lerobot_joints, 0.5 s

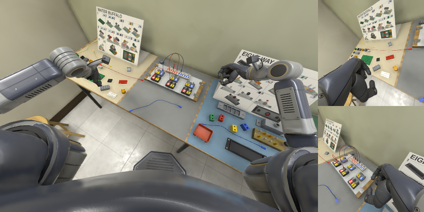R joints 69 59 -66 93 75 -69 21, 540 -259 227, -1 50 -87, 100 1 -1, 13, tips 17 27 107, 17 67 108, 6 43 75, -10 40 66, -21 39 60. L joints 77 88 -90 115 54 -76 70, 466 355 223, -1 -1 -100, -88 -47 1, 8, tips 17 -30 107, 18 -63 108, 6 -44 74, -10 -40 66, -21 -39 59. Torso joints 583. Base. Camera 107 18 664, 49 4 -87, 9 -100 1
{"right_j1.pos": 69.1, "right_j2.pos": 58.7, "right_j3.pos": -66.1, "right_j4.pos": 93.0, "right_j5.pos": 75.3, "right_j6.pos": -68.9, "right_j7.pos": 20.8, "right_grip.pos": 13, "right_thumb_x.pos": 17.2, "right_thumb_y.pos": 27.3, "right_thumb_z.pos": 106.7, "right_index_x.pos": 17.4, "right_index_y.pos": 66.9, "right_index_z.pos": 108.3, "right_middle_x.pos": 6.4, "right_middle_y.pos": 43.4, "right_middle_z.pos": 74.5, "right_ring_x.pos": -9.9, "right_ring_y.pos": 40.0, "right_ring_z.pos": 66.4, "right_little_x.pos": -20.7, "right_little_y.pos": 39.2, "right_little_z.pos": 59.7, "left_j1.pos": 77.1, "left_j2.pos": 88.4, "left_j3.pos": -90.2, "left_j4.pos": 115.0, "left_j5.pos": 54.1, "left_j6.pos": -76.2, "left_j7.pos": 70.1, "left_grip.pos": 9, "left_thumb_x.pos": 17.4, "left_thumb_y.pos": -30.2, "left_thumb_z.pos": 106.5, "left_index_x.pos": 17.7, "left_index_y.pos": -63.3, "left_index_z.pos": 107.8, "left_middle_x.pos": 6.3, "left_middle_y.pos": -43.8, "left_middle_z.pos": 74.3, "left_ring_x.pos": -10.1, "left_ring_y.pos": -40.2, "left_ring_z.pos": 66.2, "left_little_x.pos": -21.0, "left_little_y.pos": -39.4, "left_little_z.pos": 59.3, "t1.pos": 583.2, "forward.pos": 0.0, "left.pos": 0.0, "turn_left.pos": 0.0}

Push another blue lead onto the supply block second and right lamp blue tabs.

{"right_j1.pos": 68.6, "right_j2.pos": 58.9, "right_j3.pos": -66.2, "right_j4.pos": 93.0, "right_j5.pos": 74.9, "right_j6.pos": -68.7, "right_j7.pos": 21.5, "right_grip.pos": 13, "right_thumb_x.pos": 17.9, "right_thumb_y.pos": 27.1, "right_thumb_z.pos": 106.1, "right_index_x.pos": 17.3, "right_index_y.pos": 66.5, "right_index_z.pos": 108.4, "right_middle_x.pos": 6.6, "right_middle_y.pos": 43.5, "right_middle_z.pos": 74.9, "right_ring_x.pos": -10.0, "right_ring_y.pos": 39.5, "right_ring_z.pos": 65.9, "right_little_x.pos": -20.4, "right_little_y.pos": 39.3, "right_little_z.pos": 59.7, "left_j1.pos": 77.3, "left_j2.pos": 88.2, "left_j3.pos": -90.4, "left_j4.pos": 114.3, "left_j5.pos": 54.0, "left_j6.pos": -75.6, "left_j7.pos": 69.4, "left_grip.pos": 9, "left_thumb_x.pos": 17.4, "left_thumb_y.pos": -30.0, "left_thumb_z.pos": 106.6, "left_index_x.pos": 17.6, "left_index_y.pos": -63.4, "left_index_z.pos": 107.9, "left_middle_x.pos": 6.2, "left_middle_y.pos": -43.8, "left_middle_z.pos": 74.4, "left_ring_x.pos": -10.1, "left_ring_y.pos": -40.6, "left_ring_z.pos": 66.5, "left_little_x.pos": -20.6, "left_little_y.pos": -39.1, "left_little_z.pos": 58.7, "t1.pos": 583.3, "forward.pos": -45.3, "left.pos": -99.4, "turn_left.pos": -0.1}
